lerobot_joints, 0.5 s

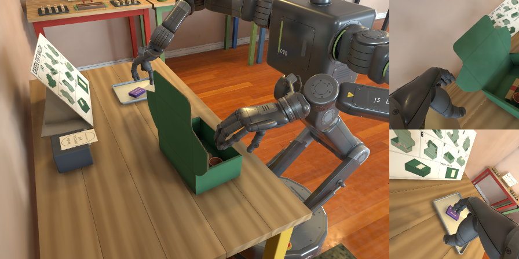R joints 103 63 -115 106 54 -83 109, 484 -406 897, -1 1 -100, 52 -85 -1, 64, tips 15 7 125, 24 86 126, 6 86 125, -10 40 66, -21 39 59. L joints 85 82 -83 133 45 -41 51, 452 247 1010, 37 -14 -92, -86 31 -40, 73, tips 15 -3 124, 21 -91 126, 4 -91 125, -13 -91 122, -27 -92 108. Torso joints 280. Base. Camera 783 714 1463, -35 -73 -59, -90 43 -1
{"right_j1.pos": 103.5, "right_j2.pos": 62.7, "right_j3.pos": -115.5, "right_j4.pos": 106.0, "right_j5.pos": 54.2, "right_j6.pos": -83.0, "right_j7.pos": 108.5, "right_grip.pos": 66, "right_thumb_x.pos": 15.1, "right_thumb_y.pos": 7.5, "right_thumb_z.pos": 124.7, "right_index_x.pos": 23.9, "right_index_y.pos": 86.2, "right_index_z.pos": 125.8, "right_middle_x.pos": 6.4, "right_middle_y.pos": 86.2, "right_middle_z.pos": 125.4, "right_ring_x.pos": -9.8, "right_ring_y.pos": 40.3, "right_ring_z.pos": 66.0, "right_little_x.pos": -21.1, "right_little_y.pos": 39.5, "right_little_z.pos": 59.3, "left_j1.pos": 84.5, "left_j2.pos": 82.0, "left_j3.pos": -83.5, "left_j4.pos": 133.3, "left_j5.pos": 45.4, "left_j6.pos": -41.4, "left_j7.pos": 51.4, "left_grip.pos": 76, "left_thumb_x.pos": 15.2, "left_thumb_y.pos": -2.8, "left_thumb_z.pos": 124.3, "left_index_x.pos": 21.1, "left_index_y.pos": -90.8, "left_index_z.pos": 125.6, "left_middle_x.pos": 4.1, "left_middle_y.pos": -90.7, "left_middle_z.pos": 125.4, "left_ring_x.pos": -12.6, "left_ring_y.pos": -91.2, "left_ring_z.pos": 121.5, "left_little_x.pos": -27.3, "left_little_y.pos": -91.6, "left_little_z.pos": 108.3, "t1.pos": 279.6, "forward.pos": 0.0, "left.pos": 0.0, "turn_left.pos": 0.0}

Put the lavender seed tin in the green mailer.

{"right_j1.pos": 100.3, "right_j2.pos": 67.8, "right_j3.pos": -117.3, "right_j4.pos": 94.1, "right_j5.pos": 52.0, "right_j6.pos": -70.5, "right_j7.pos": 98.8, "right_grip.pos": 67, "right_thumb_x.pos": 15.2, "right_thumb_y.pos": 7.2, "right_thumb_z.pos": 124.7, "right_index_x.pos": 23.8, "right_index_y.pos": 86.4, "right_index_z.pos": 125.8, "right_middle_x.pos": 6.4, "right_middle_y.pos": 85.9, "right_middle_z.pos": 125.4, "right_ring_x.pos": -9.9, "right_ring_y.pos": 40.3, "right_ring_z.pos": 65.7, "right_little_x.pos": -21.7, "right_little_y.pos": 39.3, "right_little_z.pos": 59.5, "left_j1.pos": 84.4, "left_j2.pos": 81.9, "left_j3.pos": -83.6, "left_j4.pos": 133.3, "left_j5.pos": 45.2, "left_j6.pos": -41.3, "left_j7.pos": 51.5, "left_grip.pos": 76, "left_thumb_x.pos": 15.2, "left_thumb_y.pos": -3.2, "left_thumb_z.pos": 124.3, "left_index_x.pos": 21.1, "left_index_y.pos": -91.0, "left_index_z.pos": 125.6, "left_middle_x.pos": 4.1, "left_middle_y.pos": -90.2, "left_middle_z.pos": 125.3, "left_ring_x.pos": -12.6, "left_ring_y.pos": -91.3, "left_ring_z.pos": 121.4, "left_little_x.pos": -27.5, "left_little_y.pos": -92.3, "left_little_z.pos": 108.2, "t1.pos": 280.5, "forward.pos": -0.1, "left.pos": 0.0, "turn_left.pos": 0.0}
